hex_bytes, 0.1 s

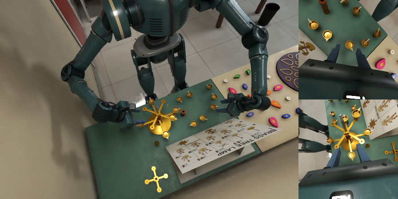R -107 700 266, 56 80 21, 36 -1 -93, 50. L 313 830 356, -45 84 31, 56 0 83, 50. Base. Camera 913, -8 89 45, 100 9 0

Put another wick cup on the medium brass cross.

8008008008008008008C57E481283880F7FD8208A9800800800
